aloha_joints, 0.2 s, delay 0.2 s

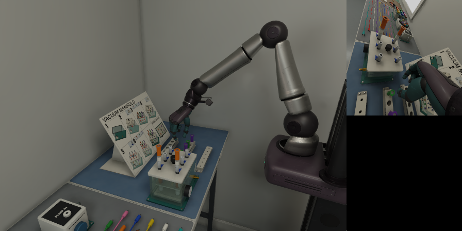R joints 22 27 28 105 34 36 -85, 516 113 163, 0 0 -100, 48 88 0, 17, tips 15 24 124, 15 70 125, 7 44 74, -10 41 65, -22 39 59. Torso joints 721. Base. Camera 112 912 643, 44 -81 -39, -88 -48 -1
[0.380, 0.472, 0.489, 1.837, 0.595, 0.626, -1.490, 0.18, 0.015, 0.024, 0.124, 0.015, 0.070, 0.125, 0.007, 0.044, 0.074, -0.010, 0.041, 0.065, -0.022, 0.039, 0.059, 0.721, 0.000, 0.000, 0.000]

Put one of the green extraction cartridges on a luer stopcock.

[0.433, 0.680, 0.510, 1.864, 0.637, 0.456, -1.688, 0.18, 0.015, 0.025, 0.124, 0.015, 0.070, 0.125, 0.006, 0.044, 0.074, -0.010, 0.041, 0.065, -0.021, 0.040, 0.059, 0.721, 0.000, 0.000, 0.000]
